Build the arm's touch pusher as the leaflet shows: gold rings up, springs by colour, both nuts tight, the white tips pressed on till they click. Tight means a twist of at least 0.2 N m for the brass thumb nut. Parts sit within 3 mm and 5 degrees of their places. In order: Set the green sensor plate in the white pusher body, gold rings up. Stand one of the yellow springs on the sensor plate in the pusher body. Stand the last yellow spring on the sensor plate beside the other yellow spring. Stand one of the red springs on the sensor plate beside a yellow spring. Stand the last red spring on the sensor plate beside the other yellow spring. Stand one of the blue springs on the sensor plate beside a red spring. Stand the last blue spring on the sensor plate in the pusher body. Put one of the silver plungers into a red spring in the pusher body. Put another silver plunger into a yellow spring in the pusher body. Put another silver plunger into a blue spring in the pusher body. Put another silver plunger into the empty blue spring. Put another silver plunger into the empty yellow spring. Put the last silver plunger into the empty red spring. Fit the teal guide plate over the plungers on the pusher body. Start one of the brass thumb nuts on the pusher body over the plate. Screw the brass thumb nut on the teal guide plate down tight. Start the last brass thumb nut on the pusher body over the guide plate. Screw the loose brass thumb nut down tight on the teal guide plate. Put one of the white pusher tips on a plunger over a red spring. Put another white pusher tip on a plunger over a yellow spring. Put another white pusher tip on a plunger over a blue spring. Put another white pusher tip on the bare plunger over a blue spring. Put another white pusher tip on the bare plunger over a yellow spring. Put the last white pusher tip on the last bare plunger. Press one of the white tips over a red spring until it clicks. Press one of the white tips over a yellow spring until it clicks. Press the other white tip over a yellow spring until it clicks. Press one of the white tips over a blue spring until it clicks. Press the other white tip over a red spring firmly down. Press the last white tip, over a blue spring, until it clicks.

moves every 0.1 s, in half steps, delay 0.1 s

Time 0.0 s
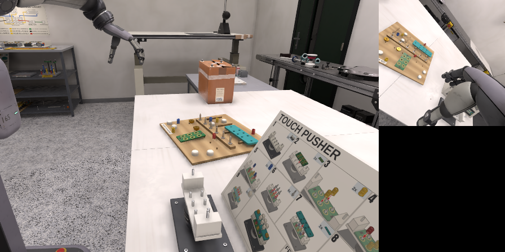C523 R448528452500600500600500506081t513490603i518589604m503590605r489590602e407486376

hold
B501503501
B504511503
R500500504 B507522505
B511532507
B514541509
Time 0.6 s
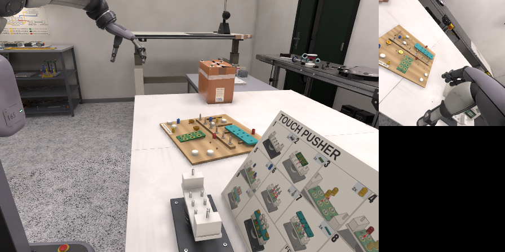C523 R449528462500600500600500508081t513490603i518589604m503590605r489590602e410486386

B516549511
B517555513
B519559514
B520562515
B520562515
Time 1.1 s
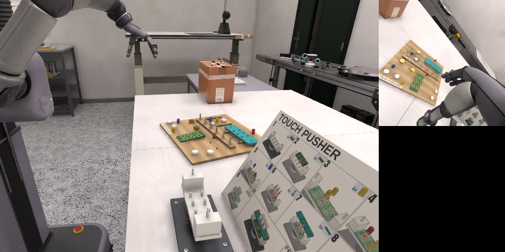C523 R454528498500600500599500513081t513490603i518589604m503590605r489590602e419486420

B519560514
B518556513
B516550512
B514543510
B512535508
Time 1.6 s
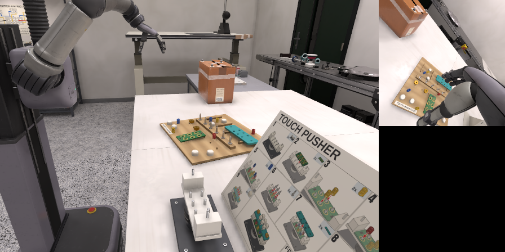C523 R457528534500600500598500517081t513490603i518589604m503590605r489590602e425486454

B509525506
B505514503
hold
hold
hold
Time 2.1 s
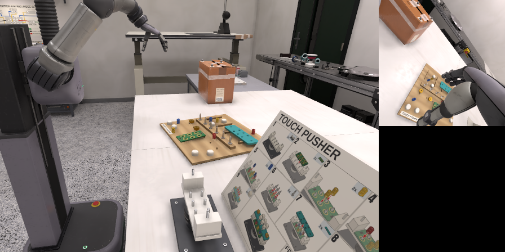C523 R458528542500600500598500518081t513490603i518589604m503590605r489590602e427486462

hold
hold
E494500
E473501
E441502
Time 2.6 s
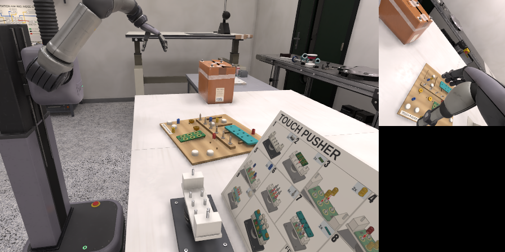C523 R458528542500600500598500518081t513490603i518589604m503590605r489590602e427486462

E411504
E395504
E399504
E423503
hold
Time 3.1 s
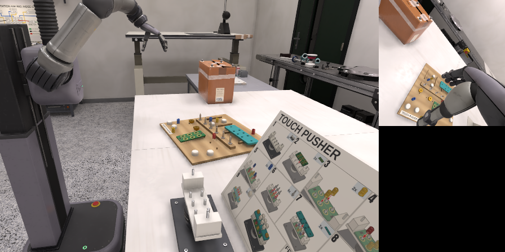C523 R458528542500600500598500518081t513490603i518589604m503590605r489590602e427486462

hold
hold
hold
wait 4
Ri499500500m500490501r500495501
Ri497500500m500463490r500472498
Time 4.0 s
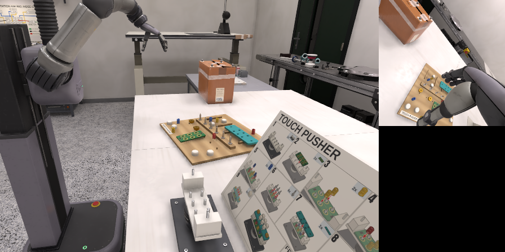C523 R458528542500600500598500518081t513490603i518589604m503587606r489589602e427486462

Ri496500500m501451469r501448478
Ri496500500m502464462r502454460
Rm501484471r501475459
Rm501496488r501494477
Rm500498494
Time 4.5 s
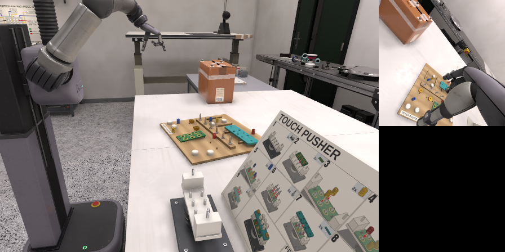C523 R458528542500600500598500518061t513489603i513589604m505537566r491534560e427486462

Rm500499496r500500496
Rm500500497
R504498505504502499500
R512494510509504495500r500500499
R526492518517508489500
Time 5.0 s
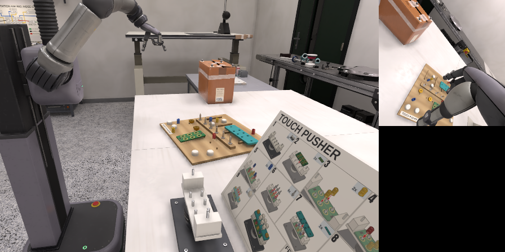C523 R459528543501600502598499517061t513489603i513589604m505537562r491534556e427486462

R537486525527510486500
R547482534536512482500
R555474539544512480500
R562468546551512477500
R564460551557510477500e515514499
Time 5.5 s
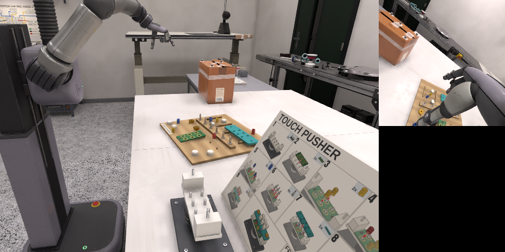C523 R470523552515594529598482506061t513489603i513589604m505537562r491534556e428487462

R563454556564506476500e517516500
R557448558569500479500e517516500
R549444559572490480500e515514499
R536448557571482484500e516514498
R521454556569472490500e516516498
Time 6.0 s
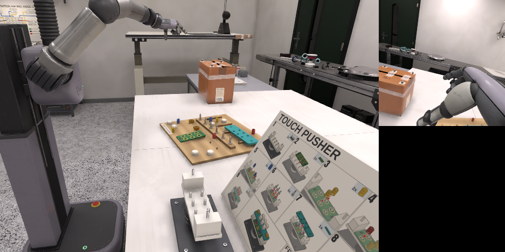C523 R483511566526564572595468494061t513489603i513589604m505537562r491534556e431491462

R507466553561462499500e516518498
R490484548552454508500e516520498
R477506541539448518500e518520498
R466534530523444528500e520522497
R462562518505446537500e520524497
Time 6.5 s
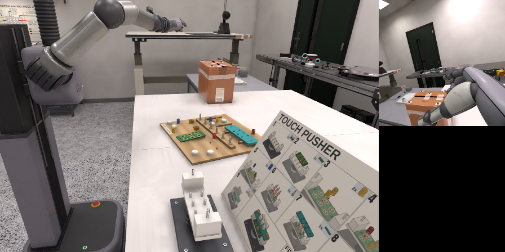C523 R480508577493533594595475516061t513489603i513589604m505537562r491534556e435495462

R462590501487450545500e518524498
R467612485470458552500e518524498
R476634464452468556500e516522498
R487650443438484557500e515520501
R501658423426500555500e515522499
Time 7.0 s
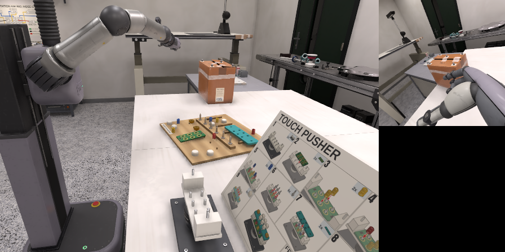C523 R472534572452542577587521544061t513489603i513589604m505537562r491534556e439500462

R517658402418516549500e513522500
R532652384413530543500e513520501
R541638368412542532500e511518502
R550620358412552522500e511518502
R556600351414560510500e510518503
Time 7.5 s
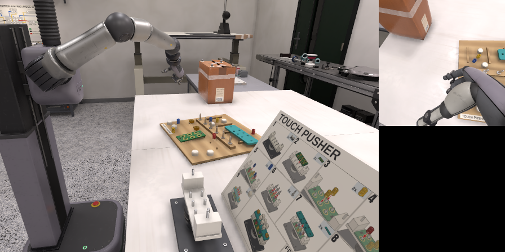C523 R479568545449568553578562495061t513489603i513589604m505537562r491534556e442505461

R561578352419564500500e510518503
R559556354424564490500e508516504
R556536364432562483500e507514502
R552520374440558475500e507514502
R545508390447552473500e505512502
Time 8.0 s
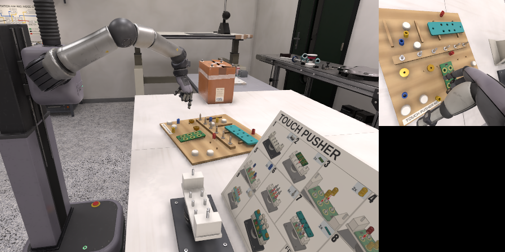C523 R494582512475593526562536430061t513489603i513589604m505537562r491534556e444508461

R538498407455544472500e503510503
R532492424463536475500e503508503
R523490442471528479500e501506504
R516490458479520482500e503506501
R508492476487512488500
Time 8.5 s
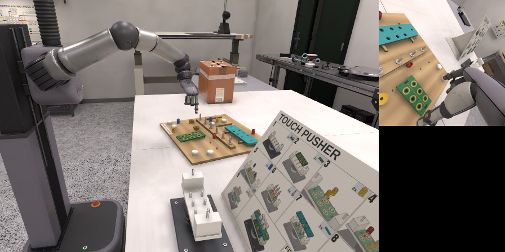C523 R502582494497600503543504410061t513489603i513589604m505537562r491534556e445510461

R502494489
hold
R498498501
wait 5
R496496501
hold
hold
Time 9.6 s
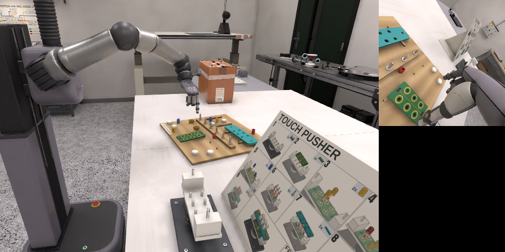C523 R502581492500600500541500409061t513489603i513589604m505537562r491534556e445510461

hold
R497534499t500503501i500494501
R499568496t500509500i500487495
R498596494t500511496
R497598492t500511492e517550506
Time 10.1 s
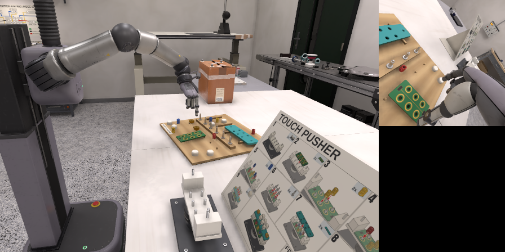C523 R502591492500600500541500409046t513498604i513576601m505537562r491534556e447514462

R495584493t500505494i500498496e515546505
R496564495t500503496i500499499e513542501
R497536499t500505500i500493498m500500499r500500499e505522502
R497516499t500501498i500500499m500499500r501500500
R498502501m500500501r501500500
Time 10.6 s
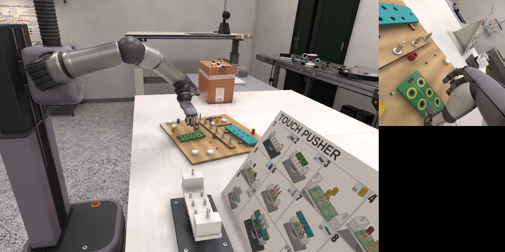C523 R502604491500600500541500409035t513506597i513571597m505537562r491534555e449522463

Rm500500501r500500501
Rr499500500
R498500501
R496510500502500493500
R493522498504500488500
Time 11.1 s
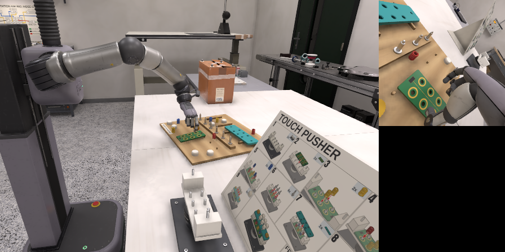C523 R502605491501600500541500409038t513505596i513574597m505537563r491534556e449522463

R493532498506500487500
R496536500505500490500
R498538501
R501534502
R499522503
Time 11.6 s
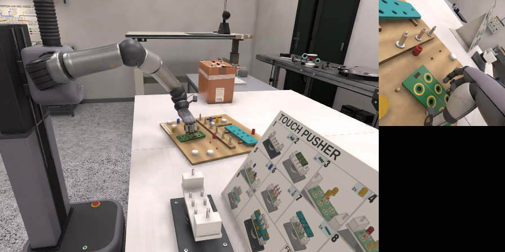C523 R502613490507600503540500409038t513505596i513574597m505537563r491534556e449525464

hold
R498500501
hold
hold
hold
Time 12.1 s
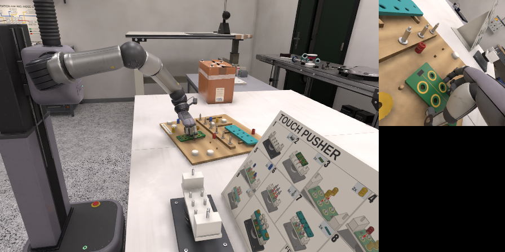C523 R502614491507600503541500409038t513505596i513574597m505537563r491534556e450526465

Rt500503497i500496495
Rt500505495i500495494
Rt500504497i500495496
Rt500501502i500499502m500500499
Rt500502503i501497503m500500497r500500498
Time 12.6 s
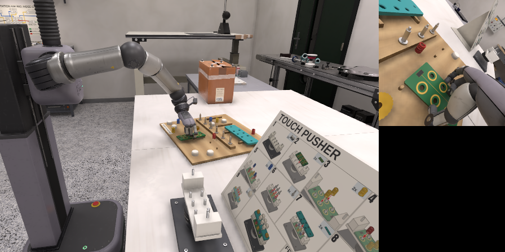C523 R502614491507600503541500409033t513508593i513571592m505537563r491534556e450526465

Rt500503502
Rt500505498i500495498m500500497r500500497
R498496501m500500497
R498490501r500500498
R498482501m500500497r500500498
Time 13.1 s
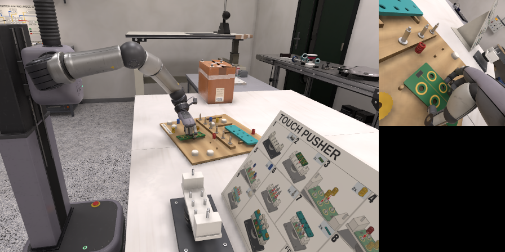C523 R502614491507600503541500409033t513508593i512570593m505537558r491534552e449525464

R497476499r500500498
R499464492500498500500m500500497r500500498e497476480
R500452483500494500500e495464468
R501452478500492500500e494464466
R499454475500492500500m500501499r500501499e493464464
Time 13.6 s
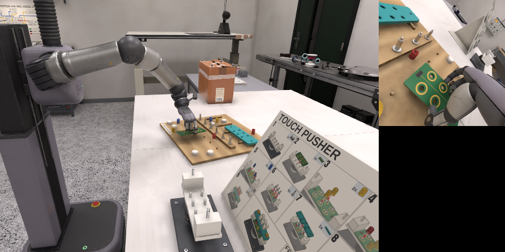C523 R502606488507600504543500410033t513508593i512570593m505537554r491534550e449519460

R501456446500484500500
R503452416498474501500
R501452393499466503500
R501450387499464503500e463450388
R500452385499464503500e455460384
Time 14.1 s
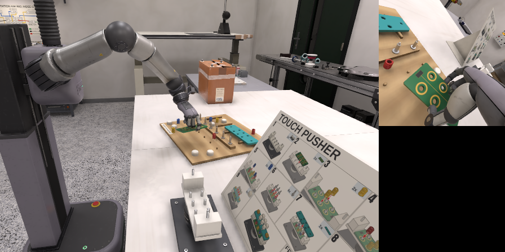C523 R503596470506600504560500420033t513508593i512570593m505538554r491535549e444508442

R501452387496464501500e449468385
R501454387496464501500
R501456387496462501500
R502460384499462503500
R501464382499462503500
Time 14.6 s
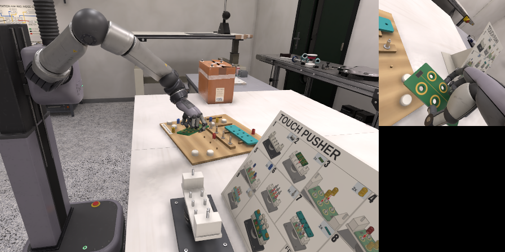C523 R504585441503600504582500443033t513508593i512570593m505538554r491535549e431503417

R503468382498462501500e426522404
R503472380496462501500e428534409
R503478380496462500500
R503482380496462500500
R503488380496460500500
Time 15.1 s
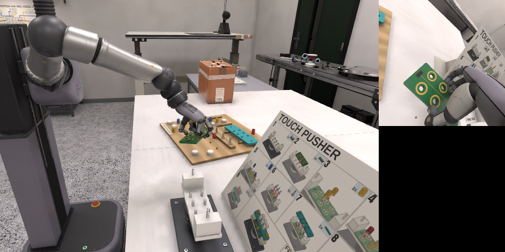C523 R505580416501600503594500467033t513508593i512570593m505538554r491535549e416510397

R504490377496460501500e453566447
R504494377496460501500
R504496377496460501500
R502498378496458500500
R503502380496460500500
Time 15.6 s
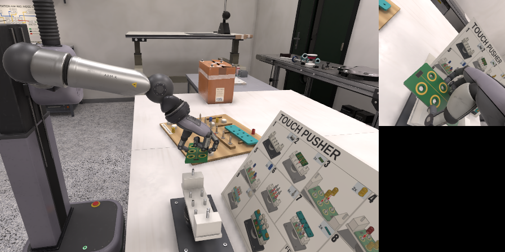C523 R506579388500600502600500497033t513508593i512570593m505538554r491535549e409524388

R502514389496464500500
R501528406496468500500
R502540437497478499500
R501542468497488499500
R500530489
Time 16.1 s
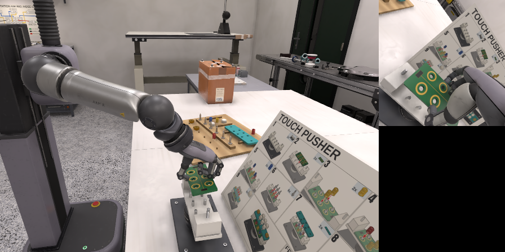C523 R507586369499600500598501518033t513508593i512570593m505538554r491535549e417529391

R499512498499498498500
hold
R499498503
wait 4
R500496504
hold
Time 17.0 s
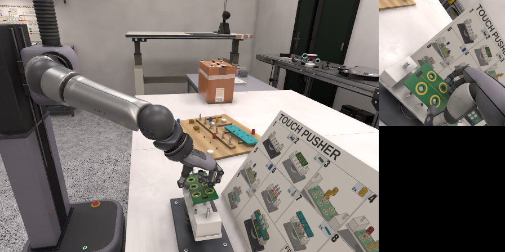C523 R507588369500600500598500519033t513508593i512570593m505538554r491535549e418530392

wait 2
R498498501503500509500
R497502499507500519500
R499510498509500524500
R501520502509500524500
R500536504506500517500
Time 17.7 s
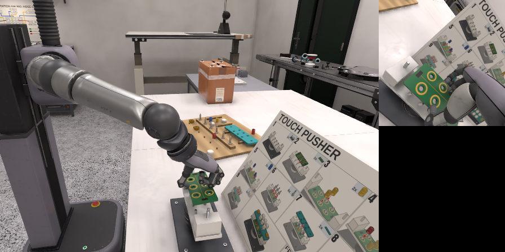C523 R506589368489599504598510519033t513508593i512570593m505538554r491535549e428533398

R498548505
R497546503
R496536501
R499530503
R499526503
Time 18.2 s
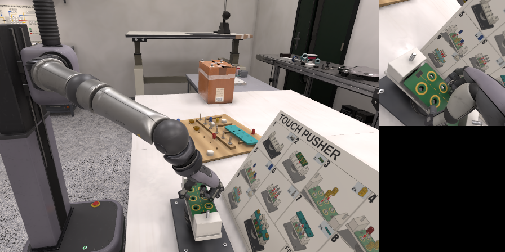C523 R506599368484598506597515520033t513508593i512570593m505538554r491535549e433542403

hold
R497506503
hold
hold
hold
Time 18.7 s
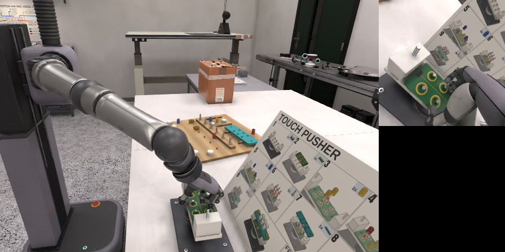C523 R506601369484599506597514519033t512508593i513570592m505538554r491535549e434545404

Rt500502500i500498500
R496500501t500501500i500500501
Rt501498502i500502502
Rt500497503i500503504
Rt500495505i500504505
Rt499496505i500504506m500499502r500500502
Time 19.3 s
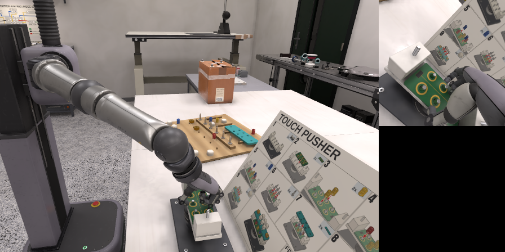C523 R506602369484598506597515520038t513505595i512573595m505538554r491535549e434545405

Rt500498503m500499505r500499504
Rt500499501i500501501m500499506r500499505
Rm500500505
R499498503m500500504r500500503
R499486503e497490497
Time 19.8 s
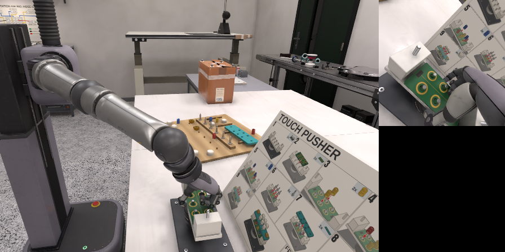C523 R506602368484598506597515520042t512502599i512577599m505536560r491534554e434545405

R499466503e491470488
R496452501
R496452501
R497464503
R497480503
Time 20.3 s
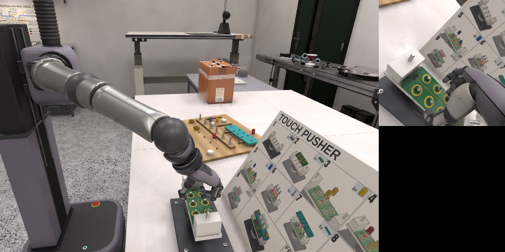C523 R506594368484599506597515520042t512502599i512577599m505536562r491534555e432538402

hold
hold
hold
R499498503
Rt500499501i501502502m500500504
Rt501495504i503506505m499504520
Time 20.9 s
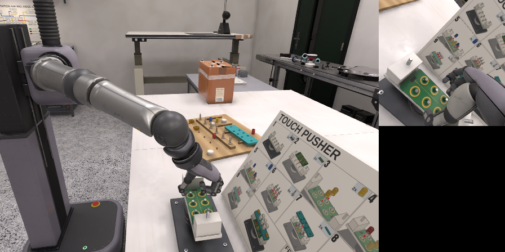C523 R506593368484598506597515520042t512502599i512577599m505536562r491534555e432538402

Rt501491505i504507505m499524537
Rt501490503i506509502m500544536
Rt501494501i505505501m501547521
Rt499496500i503503500m501532506
Ri501501500
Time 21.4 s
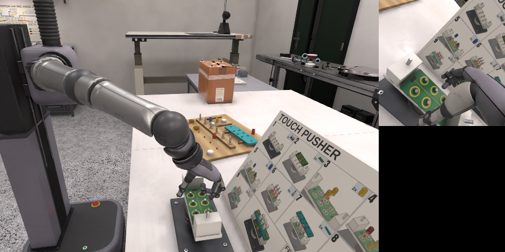C523 R506593368484598506597515520081t514490604i519589604m505581606r491534555e432538402

hold
R497494503t500505502i500496501m500496500
R497482503t500514501i500488501m500488500
R497466503t500515501i500489500
R494456519500502500500t500509500i500493499m500489500
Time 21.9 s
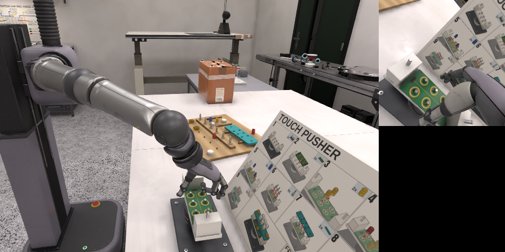C523 R506591368484598506597515520071t512497604i519579607m505581605r491534555e431536402

R492452537499504498500t500505500i501492499m500488500
R486460561499506498500t500502499i501489500m500488500
R481480586497510497500t500502498i500488500m500488500
R478498608499512496500t500507499i500489500m500495500e427460463
R477506623498512494500t500509500i500495500m500494500e439468473
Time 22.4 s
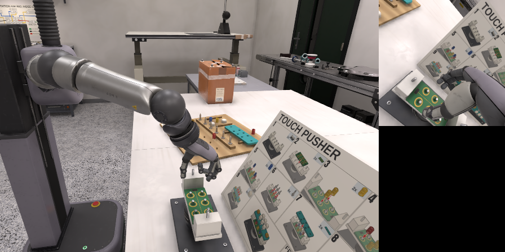C523 R504584380485599505598514514045t513506605i520564605m505563606r491534555e417522393

R478508632499512496500t500511500i500496500e458464490
R477508634499512496500t500501500m500498500e480448509
R477510634499514496500t500501500m500499500e500430530
R474510631500514496500t500501500m500499500
R474510631500514496500t500507499i500497499m500497499r500500499
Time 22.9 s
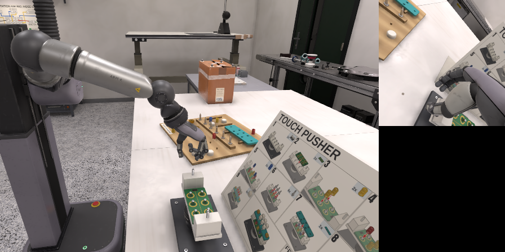C523 R499587408489599505599511504032t512514605i520559605m505559606r491534555e414509396

R475510629499514496500t500505500i500500499m500499500r501500500
R475512629499514496500t500504500i500499500m500498500e558398651
R475512622499514498500t500501500i500502500m500501500r500500501e552420653
R475514618499514498500i500501501e536458610
R477512617499514498500
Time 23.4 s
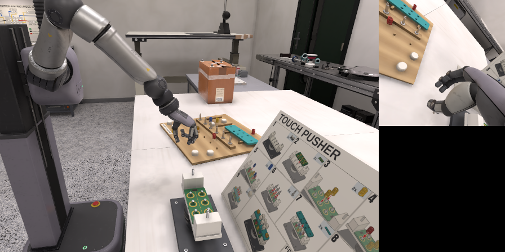C523 R494589436493600504600508494025t513520604i520558605m505558605r492534556e424489425

R477512622500514496500
R478510625500514494500
R478508630498514494500
R476508632496514495500
R476510632497514497500
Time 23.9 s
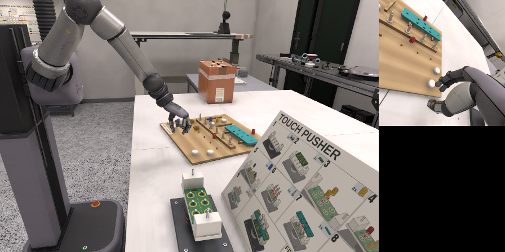C523 R489592464496600503598504483026t513520604i520559606m505558605r491534556e430491437

R476512630499514496500
R477512628499514496500
R476512626499514496500
R476512620497512497500
R481520594497510499500
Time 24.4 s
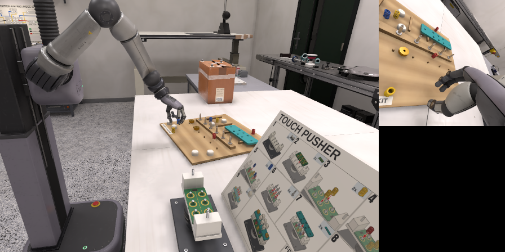C523 R484595492499600501596501472026t513520604i520559606m505558605r491534556e435494460

R487530562499506498500
R493526532
R496514512
hold
R498500501500500500500
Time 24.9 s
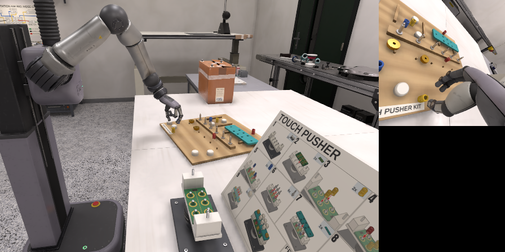C523 R482600503500600500595500468026t513520604i520559606m505558605r491534556e436498468

hold
hold
R499516498
R497538499
R497552499
R498550501e519536516
